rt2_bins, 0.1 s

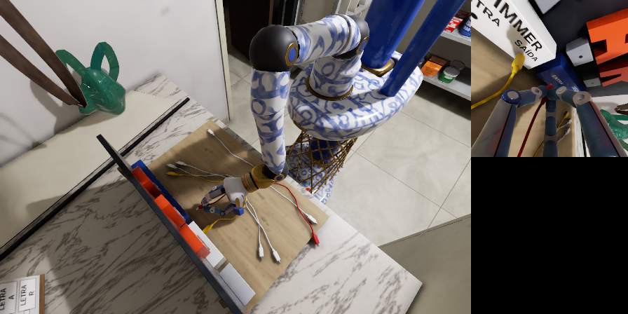R 640 44 88, 87 -31 -39, -9 -86 50, 4, tips 0 -12 145, 3 2 142, -11 9 146. Base. Camera 678 315 772, -28 -44 -85, -79 61 -6

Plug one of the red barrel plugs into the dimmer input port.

0 125 143 127 128 132 144 255 128 129 126 126 127 126 130 127 126 128 128 128
